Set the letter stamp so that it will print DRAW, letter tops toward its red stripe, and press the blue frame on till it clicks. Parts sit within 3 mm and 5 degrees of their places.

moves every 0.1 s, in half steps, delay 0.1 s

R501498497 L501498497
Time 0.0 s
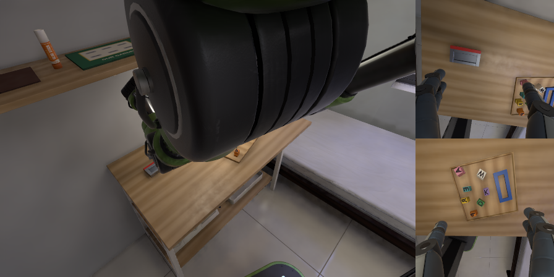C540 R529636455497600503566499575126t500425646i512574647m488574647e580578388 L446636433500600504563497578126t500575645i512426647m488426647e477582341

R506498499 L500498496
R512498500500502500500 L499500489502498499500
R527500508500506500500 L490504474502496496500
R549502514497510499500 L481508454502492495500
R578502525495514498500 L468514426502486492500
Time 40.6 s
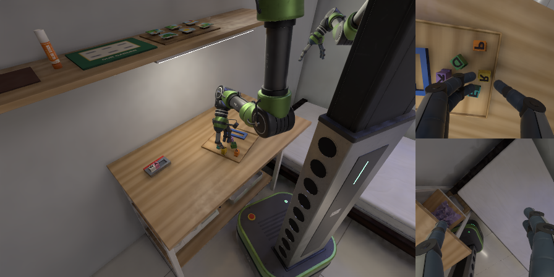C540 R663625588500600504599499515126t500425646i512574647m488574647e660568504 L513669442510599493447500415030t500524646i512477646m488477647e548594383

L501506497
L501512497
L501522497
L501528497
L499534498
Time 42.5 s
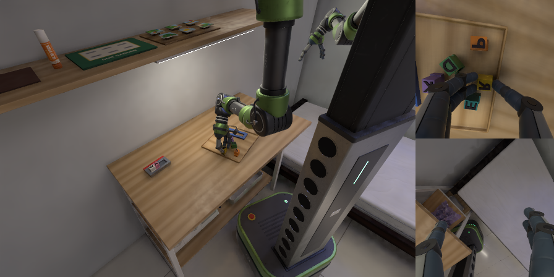C540 R663625588500600504599499515126t500425646i512574647m488574647e660568504 L513678442510599494447500415023t500520646i512481647m488481647e547595385

L499490498t500498499i500501500m500502499
L501478497t500494498i500503499m500504498
L501462497t500493497m500505498
L498448497t500493498i500504498
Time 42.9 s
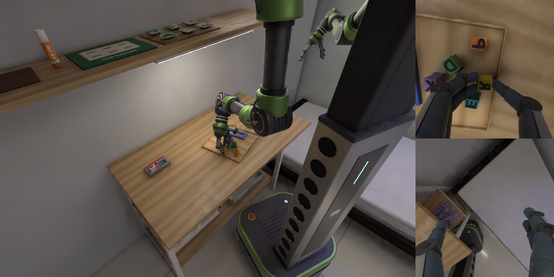C540 R663625588500600504599499515126t500425646i512574647m488574647e660568504 L513677442510599494447500415021t500520646i512482647m488482647e547595385

L495440496502494503500
L488442495506486506500i500505498m500506498
L479454491510470513500
L467470486515450519500
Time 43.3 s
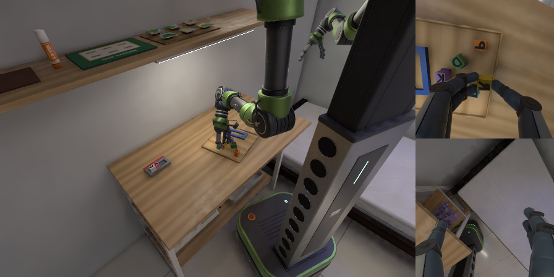C540 R663625588500600504599499515126t500425646i512574647m488574647e660568504 L513668442509600496451500413020t500519645i512482646m488482647e549594381

L454484484522426527500
L444492481527404531500
L435496479528384533500
L427498477531370531500
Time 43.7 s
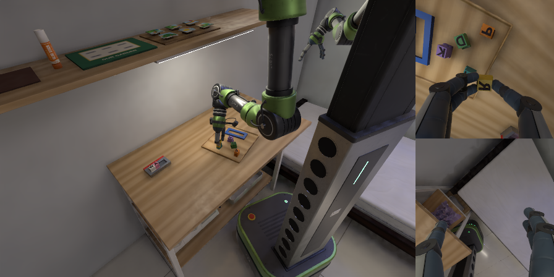C540 R663625588500600504599499515126t500425646i512574647m488574647e660568504 L507665441496600506481506402020t500519645i512482646m488482647e552593379

L424500476541366527500
L423502474552368523500
L422500473561372518500
L421500474567376513500
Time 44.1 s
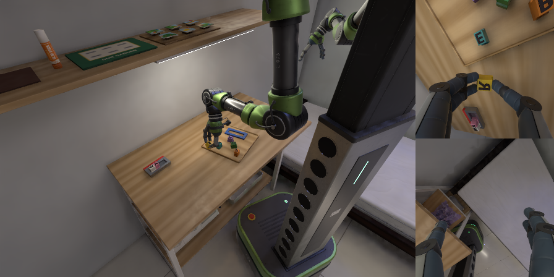C540 R662625588500600504599499515126t500425646i512574647m488574647e660568504 L493665438470594517553532421020t500519645i512482646m488482647e560592380

L421500474570378506500
L419500475572382498500
L417498476569384488500
L417498476567386480500
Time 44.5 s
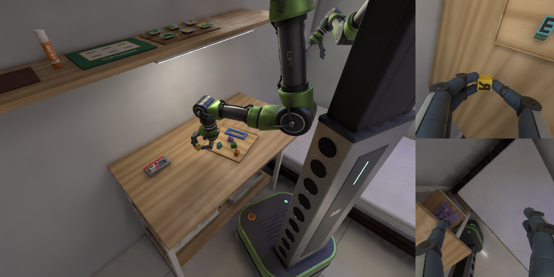C540 R663625588500600504599499515126t500425646i512574647m488574647e660568504 L480665434453584525585551486020t500519645i512482646m488482647e568591386

L417498478564386471500
L415498479558386465500
L417498478553384459500
L415496479545382454500
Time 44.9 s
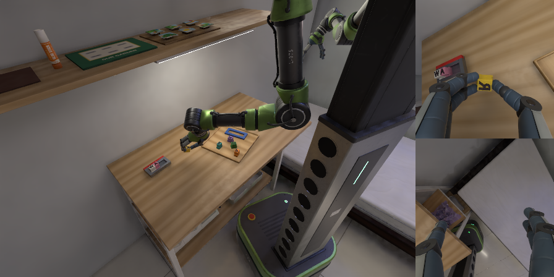C540 R663625588500600504599499515126t500425646i512574647m488574647e660568505 L469665432450583523581535547020t500519645i512482646m488482647e565593393

L415498479538380449500
L416498481531376448500
L416498481522372449500
L417496483514370451500
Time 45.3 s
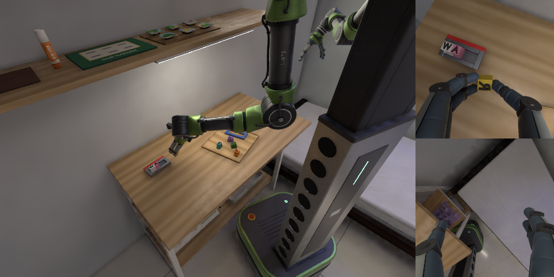C540 R663625588500600504599499515126t500425646i512574647m488574647e660568504 L455665428461591512538504592020t500519645i512482646m488482647e554595396

L420496485508372457500
L424496488503378464500
L432498490500392475500
L442502491496408484500
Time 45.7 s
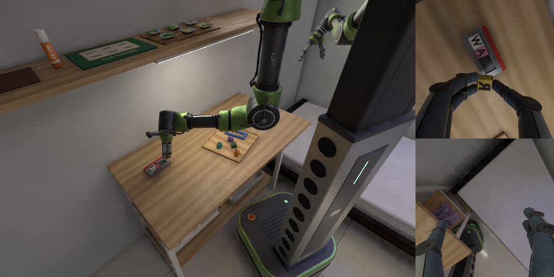C540 R662625588500600504599499515126t500425646i512574647m488574647e660568504 L443665425482598496470498595020t500519645i512482646m488482647e542596397

L459510493496432493500
L471516493498452497500
L484518495
L494518497500486500500
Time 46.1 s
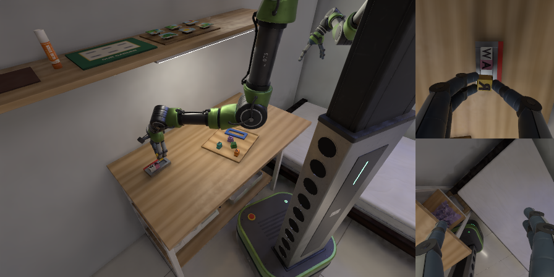C540 R662625588500600504599499515126t500425646i512574647m488574647e660568504 L436666424493599489433503574020t500519645i512482646m488482647e535595399

hold
hold
hold
hold
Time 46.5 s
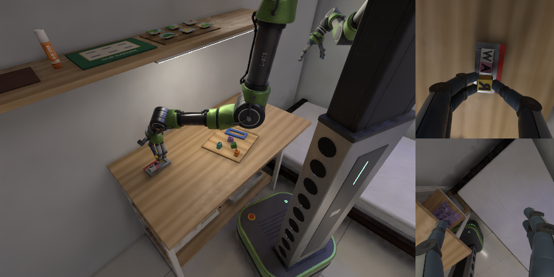C540 R662625588500600504599499515126t500425646i512574647m488574647e660568504 L435669423494599489428503570020t500519645i512482646m488482647e533595399

hold
L499504498503502501500
L499508498505504502500
L501512497
L501512497
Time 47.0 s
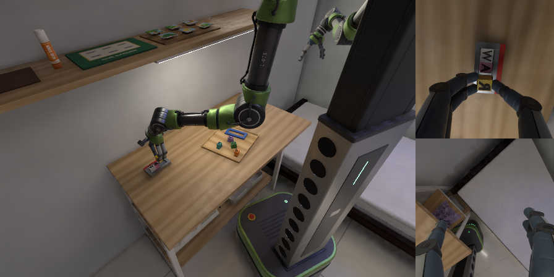C540 R662625588500600504599499515126t500425646i512574647m488574647e660568504 L435669423493599490429502570020t500519645i512482646m488482647e534595399

L501514497
L499514498
L499514498
L499512498
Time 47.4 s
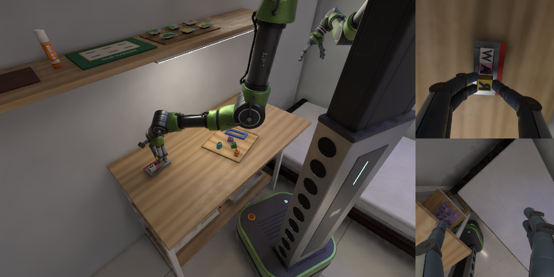C540 R662625588500600504599499515126t500425646i512574647m488574647e660568504 L435672423493599491429501571020t500519645i512482646m488482647e533595399

L501514497
L501512497
L501514497
L499514498
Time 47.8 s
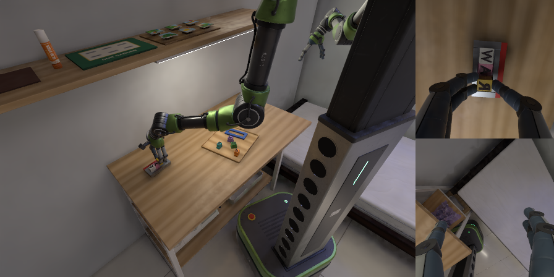C540 R662625588500600504599499515126t500425646i512574647m488574647e660568504 L435674423493599491430501571020t500519645i512482646m488482647e533595399

L502514499
L499512498
L499512498
L497510495
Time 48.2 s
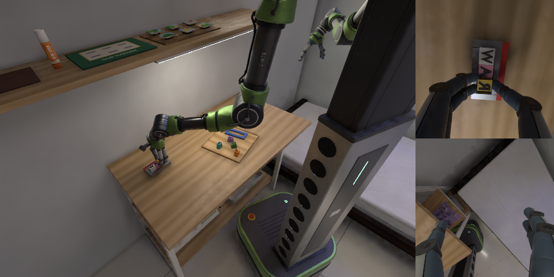C540 R662625588500600504599499515126t500425646i512574647m488574647e660568504 L435676423493599491429501571020t500519645i512482646m488482647e532595399

L497510495
L498506497
hold
hold
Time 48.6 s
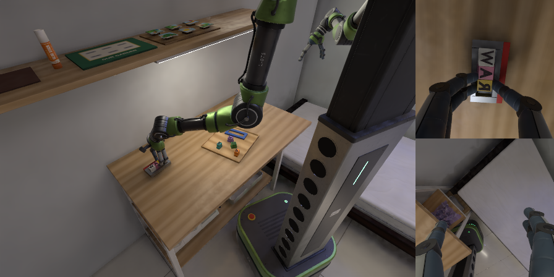C540 R662625588500600504599499515126t500425646i512574647m488574647e660568504 L434678423493599491430501571020t500519645i512482646m488482647e531595399

hold
Lt500497499i500502499m500502499
Lt500501500i500501500m500501500
Lt500502500i500498500m500499500
Lt500503500i500497500m500497500
Lt500503500i500496500m500496500
hold
Lt500502500
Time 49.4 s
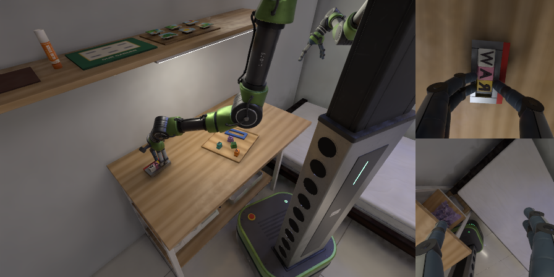C540 R662625588500600504599499515126t500425646i512574647m488574647e660568504 L434678423493599491429501571027t500522645i512479646m488479647e531595399

hold
L501496497
L501486497
L502472499500502500500
L502458503500504500500
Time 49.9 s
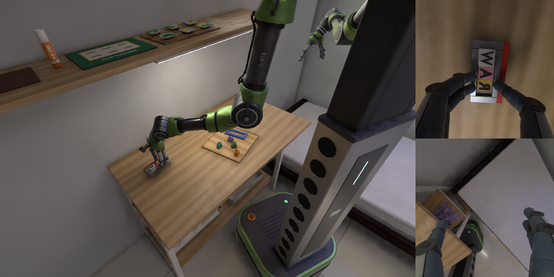C540 R662625588500600504599499515126t500425646i512574647m488574647e660568504 L434677423493599491430501571029t500524645i512477647m488477647e531595399

L510450513499514498500
L519448526501530497500
L535456547502552495500
L552470567502574492500
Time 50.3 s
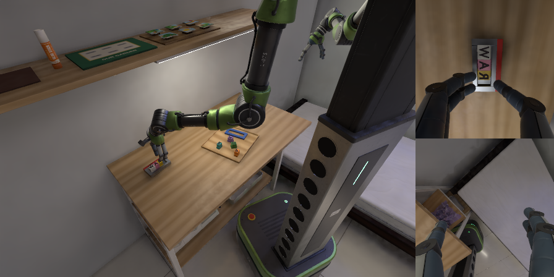C540 R662625588500600504599499515126t500425646i512574647m488574647e660568504 L437668427493599492440502580029t500524645i512477647m488477647e534595399

L575482584504598491500
L601492594505616493500
L631496594506630494500
L662500583506638494500
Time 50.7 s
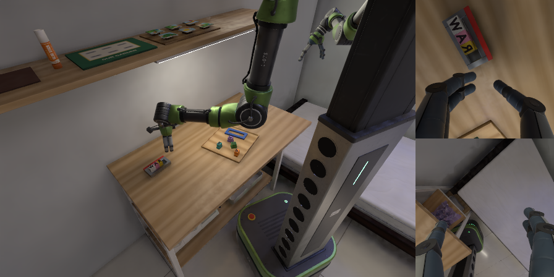C540 R662625588500600504599499515126t500425646i512574647m488574647e660568504 L448666439493600496484503599029t500524645i512477647m488477647e536595399

L692500568509642495500
L726500549510642497500
L745500531509638500500
L759502515508632502500
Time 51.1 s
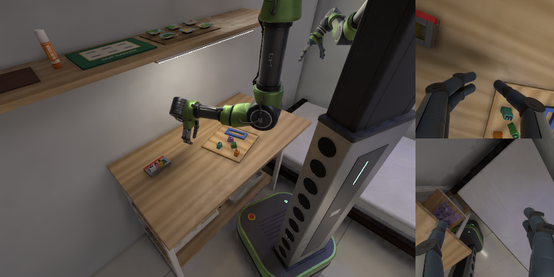C540 R662625588500600504599499515126t500425646i512574647m488574647e660568504 L483666451494600505564500577030t500524645i512477647m488477647e550595393

L744506500508618502500
L715512491507600501500
L666514489505576502500
L613516489504550500500
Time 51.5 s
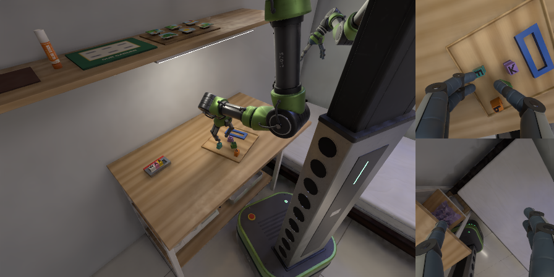C540 R663625588500600504599499515126t500425646i512574647m488574647e660568504 L518668451496599510596501530030t500524645i512477647m488477647e560592378

L567512492502530499500
hold
L514504497
L505502497502502499500
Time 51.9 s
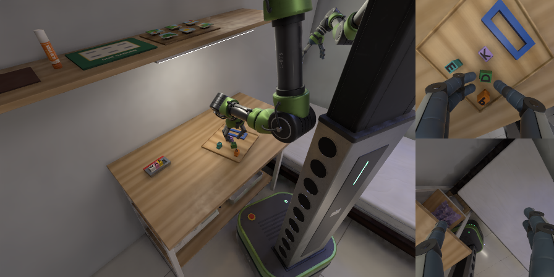C540 R662625588500600504599499515126t500425646i512574647m488574647e660568505 L526669451497599511598501517030t500524645i512477647m488477647e559591374

hold
hold
hold
L497504499
L497512499
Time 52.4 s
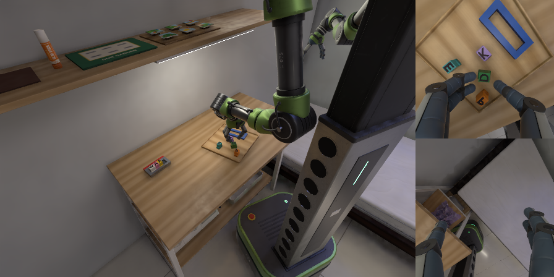C540 R663625588500600504599499515126t500425646i512574647m488574647e660568505 L527669451498599512599500517030t500524645i512477647m488477647e560591373

L497522499
L499530498
L499534498
L499536498
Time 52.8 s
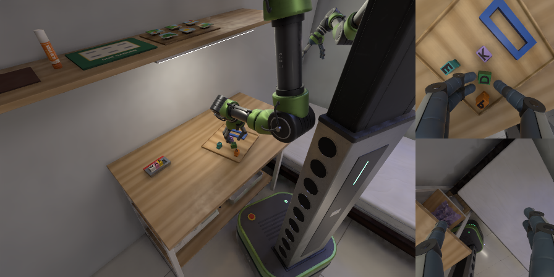C540 R663625588500600504599499515126t500425646i512574647m488574647e660568505 L527672451498599512599500517030t500524645i512477647m488477647e559591374

L499530498
L499524498
L499514498
hold
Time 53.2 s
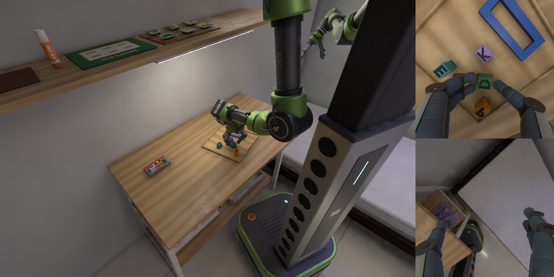C540 R663625588500600504599499515126t500425646i512574647m488574647e660568505 L527677451498599512599500517030t500524645i512477647m488477647e558592376

hold
hold
Lt500496500i500504500m500505500
Lt500495500i500505500m500506500
Lt500495500
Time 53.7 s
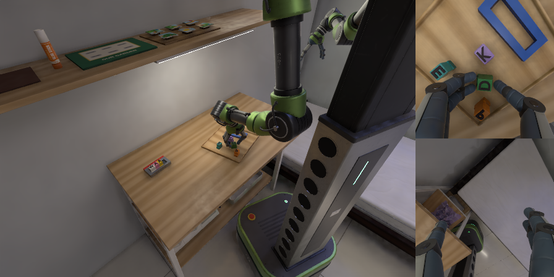C540 R663625588500600504599499515126t500425646i512574647m488574647e660568504 L527678451498599512599500517028t500523645i512478646m488478647e558592376

Lt500495500i500505500m500506500
Lt500500499i500502500m500501500
L499490498t500496498i500502499m500504498
L499478498t500494498i500504499m500505498
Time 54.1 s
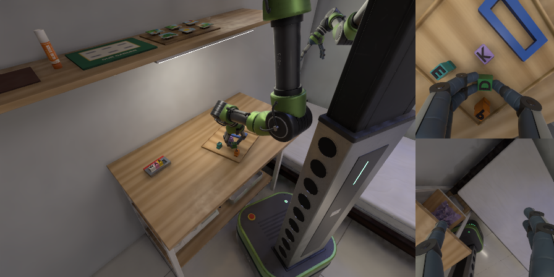C540 R663625588500600504599499515126t500425646i512574647m488574647e660568505 L527678451498599512599500517021t500520646i512482647m488482648e558592376

L499462498
L496448498
L478442498499492498500i500504498
L453442502499480498500
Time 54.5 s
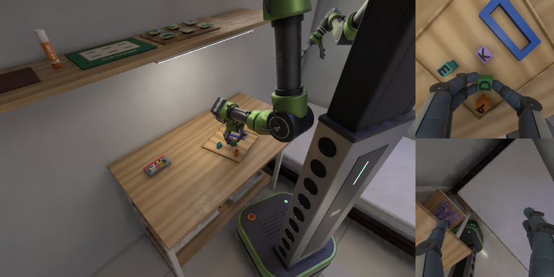C540 R663625588500600504599499515126t500425646i512574647m488574647e660568505 L527673451498599512599500517020t500519645i512482647m488482647e559591375

L404454506495458496500
L358470509494434494500
L305484509492408493500
L268492505492386493500
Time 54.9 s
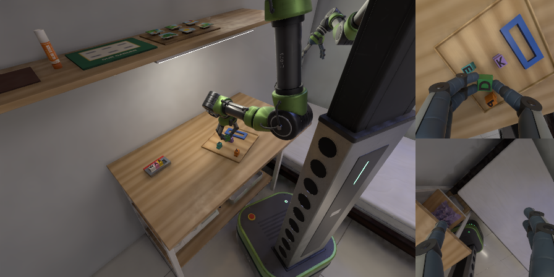C540 R663625588500600504599499515126t500425646i512574647m488574647e660568505 L515666452498599510594499535020t500519645i512482646m488482647e559593380

L252496493491370496500
L254498476490360499500
L275498455489356501500
L302498437491354505500
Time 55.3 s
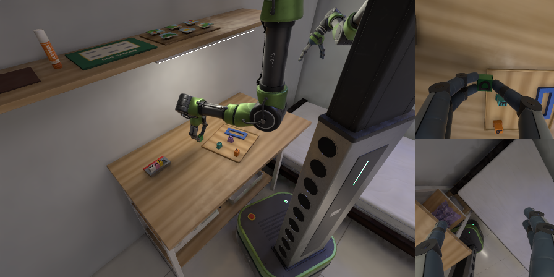C540 R662625589500600504599499515126t500425646i512574647m488574647e660568504 L474665451497600502545500589020t500519645i512482646m488482647e542596397

L335496419493356508500
L363498408493360511500
L394500406493374513500
L419504413494392515500
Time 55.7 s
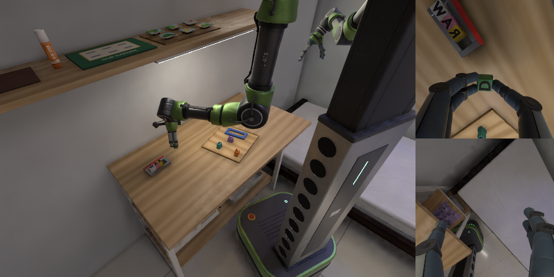C540 R662625588500600504599499515126t500425646i512574647m488574647e660568504 L448665439496600494470505595020t500519645i512482646m488482647e536595399

L445510430496418514500
L464518449497444511500
L481520470497466506500
L491518484
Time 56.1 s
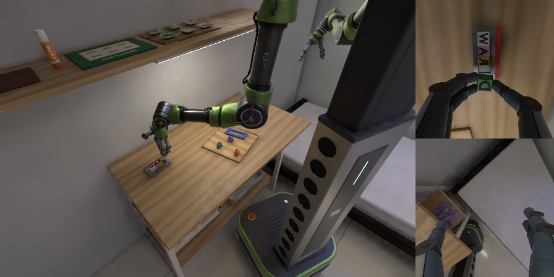C540 R662625588500600504599499515126t500425646i512574647m488574647e660568504 L439667428495599490432504573020t500519645i512482646m488482647e536595399

hold
L500506496
hold
hold
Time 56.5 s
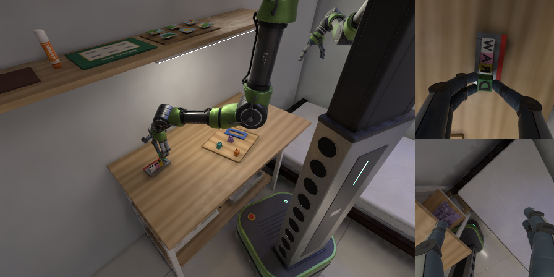C540 R662625588500600504599499515126t500425646i512574647m488574647e660568504 L438668427494599488428504569020t500519645i512482646m488482647e536595399

hold
hold
L502504499503504501500
L502508499505508502500
L501512497505508502500
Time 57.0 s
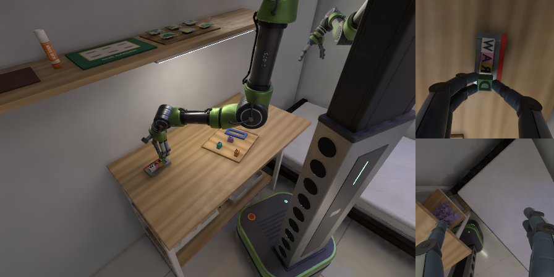C540 R662625588500600504599499515126t500425646i512574647m488574647e660568504 L438669427494599489429503570020t500519645i512482646m488482647e536595399

L501512497
L501514497
L499514498
L498514497
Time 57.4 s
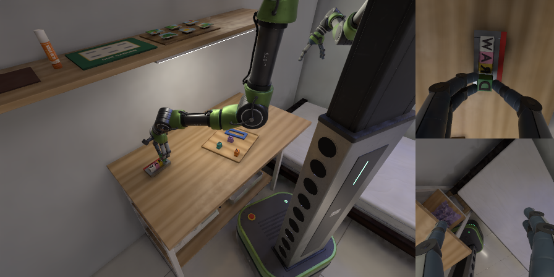C540 R662625588500600504599499515126t500425646i512574647m488574647e660568504 L438671427493599491431502572020t500519645i512482646m488482647e536595399

L498512497
L500514496
L501512497
L499512498
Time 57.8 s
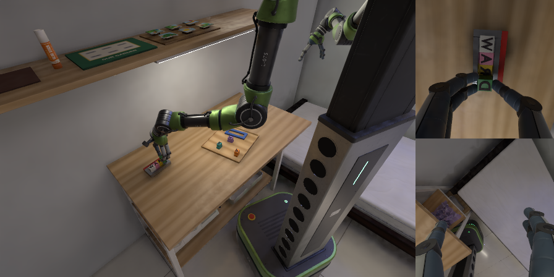C540 R662625588500600504599499515126t500425646i512574647m488574647e660568504 L438673427493599491431502572020t500519645i512482646m488482647e535595399

L499512498
L499514498
L501514497
L499512498
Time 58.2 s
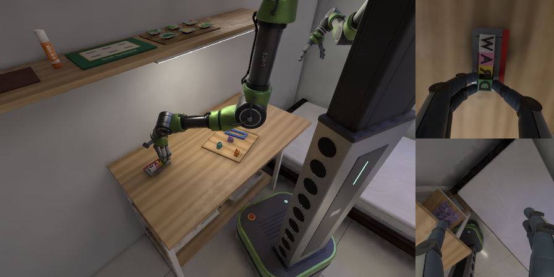C540 R662625588500600504599499515126t500425646i512574647m488574647e660568504 L438676427493599491431502572020t500519645i512482646m488482647e535595399

L498512497
hold
L499506498
hold
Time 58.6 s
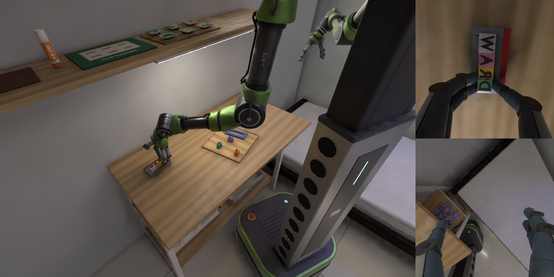C540 R662625588500600504599499515126t500425646i512574647m488574647e660568504 L438677427493599491431502572020t500519645i512482646m488482647e534595399

hold
hold
Lt500496499i500502500m500504499
L501498497t500499500i500501500m500501500
Lt500501500i500499500m500499500
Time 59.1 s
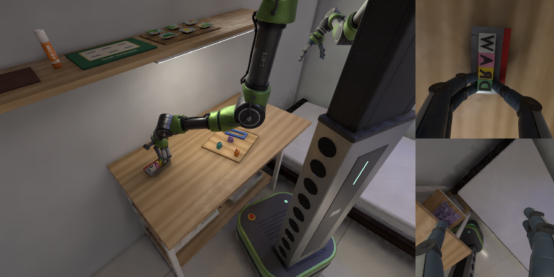C540 R662625588500600504599499515126t500425646i512574647m488574647e660568504 L438678427493599491431502572020t500519645i512482646m488482647e534595399

Lt500502500i500498500m500498500
Lt500503500i500497500m500497500
L499498498t500504500i500496500m500496500
L499494498t500512500i500488500m500487500
L499486498t500519500i500480500m500480499
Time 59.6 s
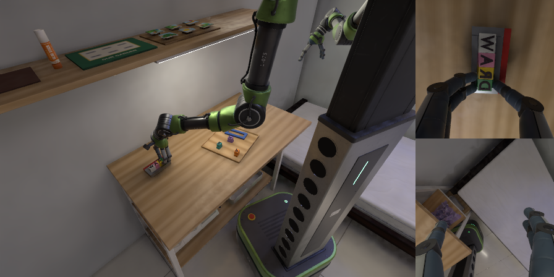C540 R662625588500600504599499515126t500425646i512574647m488574647e660568504 L438677427493599491431502572027t500522646i512479647m488479647e534595399

L502474499t500525500i500474500m500475499
L504466500500504500500t500527500i500472500m500473500
L515464506502514499500t500528500i500472500m500472500
L531468515503526501500t500525499i500478500m500478500
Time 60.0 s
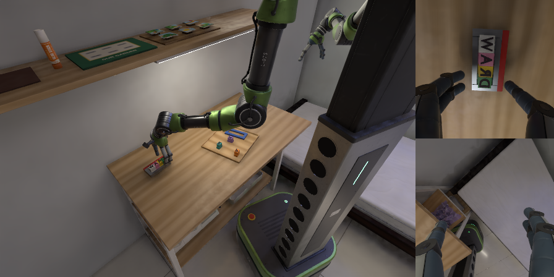C540 R662625588500600504599499515126t500425646i512574647m488574647e660568504 L438674427493599491431501572076t500547646i512453647m488455647e535595399

L559474527506548503500i500484499m500483499
L584480540509572508500
L613484553511596515500
L634486567512616521500
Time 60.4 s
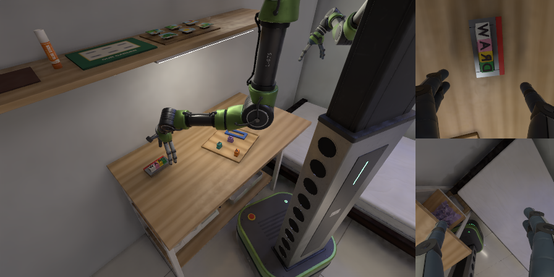C540 R662625588500600504599499515126t500425646i512574647m488574647e660568504 L445670430490599495449499586124t500572645i512430647m488430647e542596397

L652488577509630525500i500499500m500499500
L661490586505638529500
L667494587497642527500
L669496588489644525500
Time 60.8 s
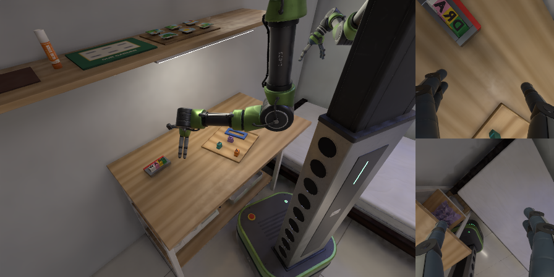C540 R663625588500600504599499515126t500425646i512574647m488574647e660568504 L467668442479597509513494599126t500572645i512428646m488428647e556594393

L669500588478644517500
L669502588471644510500
L665506588464642502500
L662508588459640493500
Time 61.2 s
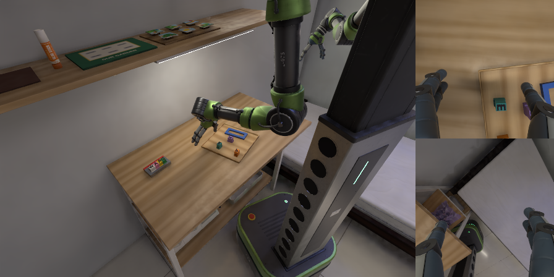C540 R663625588500600504599499515126t500425646i512574647m488574647e660568504 L494667457478596517579507562126t500572645i512428647m488428647e558593385

L652512582461634488500
L640514577463624484500
L619518564472606483500
L597520551479586484500
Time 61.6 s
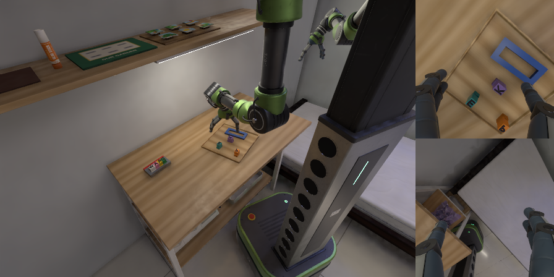C540 R662625588500600504599499515126t500425646i512574647m488574647e660568505 L518669470491599508599510491126t500572645i512428647m488428647e545595392

L568520535487560489500
L544518521493538492500
L522512511497520495500
hold
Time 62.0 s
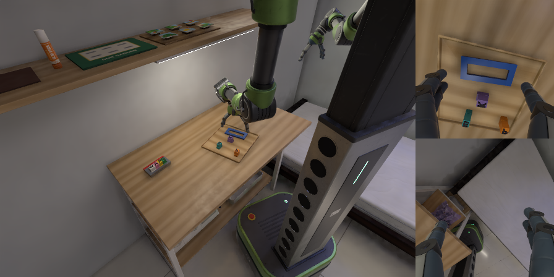C540 R663625589500600504599499515126t500425646i512574647m488574647e660568504 L531673477499600501588501453126t500572645i512428647m488428647e540595404

hold
hold
hold
L499504498
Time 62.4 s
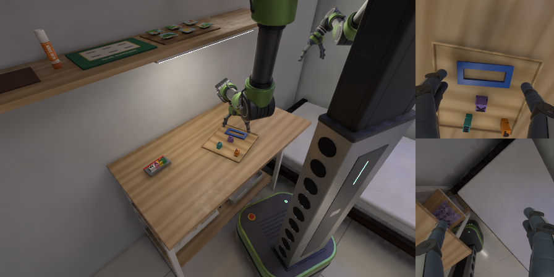C540 R663625588500600504599499515126t500425646i512574647m488574647e660568504 L533674478500600500586500450126t500572645i512428647m488428647e540595406

L499510498
L498520497
L498528497
L500534496
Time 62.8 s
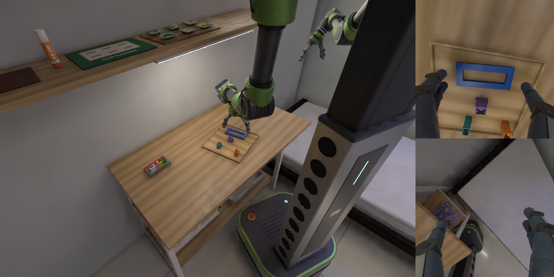C540 R663625588500600504599499515126t500425646i512574647m488574647e660568504 L533676478500600500586500450126t500572645i512428647m488428647e540595407

L499536498
L499532498
L499524498
L499514498
